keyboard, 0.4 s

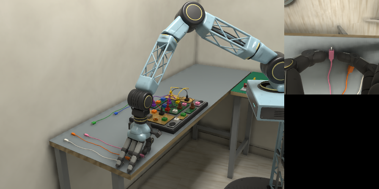R -22 736 1136, -1 100 0, -59 0 -81, 23, tips 0 -24 158, 30 124 158, 0 22 160, -30 125 157. Base. Camera 739, -1 36 93, 100 3 0

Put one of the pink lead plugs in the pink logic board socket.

> x7 thumb 0 6 -1 middle 0 -5 0
